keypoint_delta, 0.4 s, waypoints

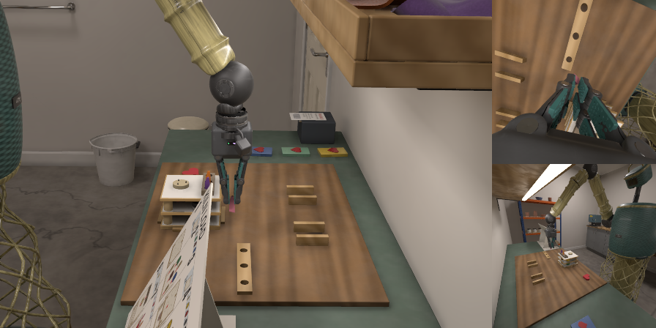R -20 519 1115, 1 100 0, -100 1 -4, 9. Base. Camera 660, 1 38 93, 100 -2 0

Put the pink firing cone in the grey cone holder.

R458459636493500501502500502 B500500500
